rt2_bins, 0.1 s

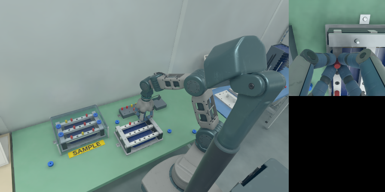R 483 -22 81, 0 2 -100, -69 72 2, 12, tips 0 -15 158, 16 0 158, 0 15 158, -15 0 158. Base. Camera -150 453 921, 62 -45 -64, -52 -85 10

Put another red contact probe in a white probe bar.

0 128 128 128 128 128 128 219 128 128 128 127 128 129 128 128 128 129 128 129 128 128 128
